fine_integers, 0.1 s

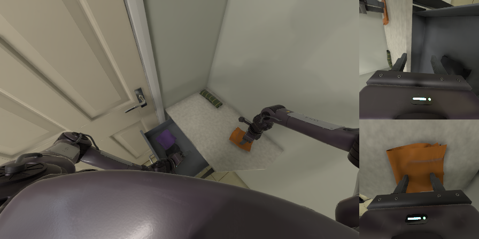R 490 -351 815, 1 0 -100, 86 -51 1, 57. L 331 2 802, 58 -58 -57, -40 40 -82, 65. Base. Head 9 57. Camera 124 10 1530, 53 8 -84, 15 -99 0
48984,-35119,81467,27257,15519,56,5732,33075,218,80249,-9581,23150,-12157,6453,0,0,0,1524,9982

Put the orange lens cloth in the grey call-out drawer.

48459,-33475,81358,26421,16964,-13,5734,32506,-1835,79920,-9014,21868,-13663,6853,-5,4,1,1530,9976
